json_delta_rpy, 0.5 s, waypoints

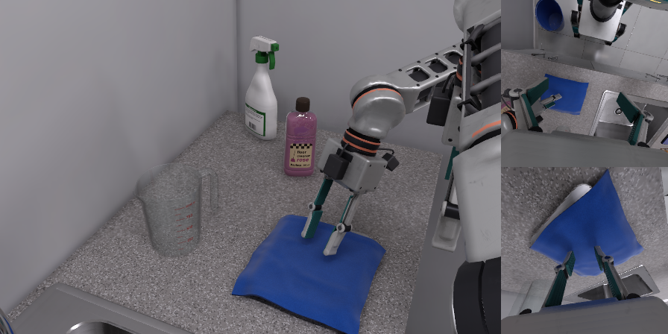R 606 -170 58, 19 34 -92, -87 50 0, 46. L 416 -56 263, 0 0 -100, 0 100 0, 144. Camera 450 510 660, 34 -77 -55, -91 -40 0

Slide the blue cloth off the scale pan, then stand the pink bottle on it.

{"right": {"position": {"x": 0.0, "y": 0.1, "z": -15.8}}, "left": {"position": {"x": -0.2, "y": 0.0, "z": 0.2}}}
